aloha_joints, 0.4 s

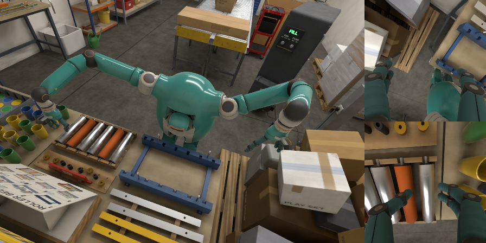R joints 85 107 -90 83 -70 76 -98, 377 -613 112, 0 1 -100, 0 -100 -1, 51, tips 0 -35 145, 12 33 146, -12 33 146. L joints 64 133 -28 117 -47 99 -43, 253 417 337, 0 0 -100, 45 -89 0, 126, tips 0 75 145, 12 -74 147, -12 -74 147. Torso joints 467. Base. Camera 789 137 930, -67 -12 -73, -31 94 12
[1.109, 2.324, -0.494, 2.040, -0.817, 1.736, -0.751, 1.00, 0.000, 0.075, 0.145, 0.012, -0.074, 0.147, -0.012, -0.074, 0.147, 1.492, 1.869, -1.567, 1.450, -1.227, 1.318, -1.716, 0.40, 0.000, -0.035, 0.145, 0.012, 0.033, 0.146, -0.012, 0.033, 0.146, 0.467, 0.000, 0.000, 0.000]

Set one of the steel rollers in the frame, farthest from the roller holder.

[1.107, 2.323, -0.493, 2.039, -0.818, 1.737, -0.750, 1.00, 0.000, 0.075, 0.145, 0.012, -0.074, 0.147, -0.012, -0.074, 0.147, 1.392, 1.944, -1.629, 1.562, -1.207, 1.157, -1.737, 0.41, 0.000, -0.034, 0.145, 0.012, 0.034, 0.146, -0.012, 0.034, 0.146, 0.467, 0.000, 0.000, 0.000]
